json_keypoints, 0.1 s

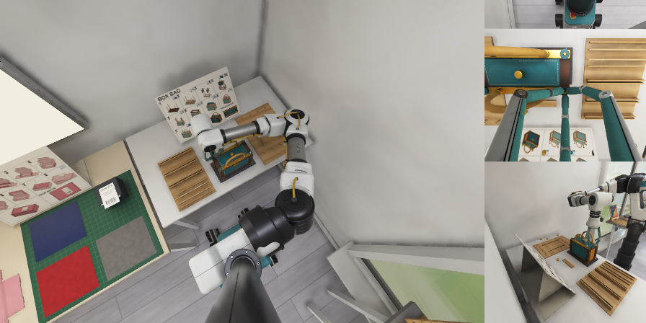R 460 -106 147, 0 0 -100, 49 87 0, 6, tips 0 -10 198, 8 4 198, -8 5 198. Base. Camera 31 -35 1125, 31 -18 -93, -50 -87 0
{"arm": {"points": [460.7, -106.1, 267.0, 454.0, -117.3, 147.0, 466.9, -94.7, 147.0], "thumb": [0.0, -10.4, 197.8], "index": [8.0, 4.2, 198.0], "middle": [-7.7, 4.6, 198.0]}, "base": [0.0, 0.0, 0.000]}

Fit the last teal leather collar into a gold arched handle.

{"arm": {"points": [460.7, -106.2, 267.0, 454.2, -117.1, 147.0, 466.6, -95.2, 147.0], "thumb": [0.0, -11.9, 198.3], "index": [8.5, 4.7, 198.0], "middle": [-8.7, 5.1, 198.0]}, "base": [-0.1, 0.0, 0.000]}
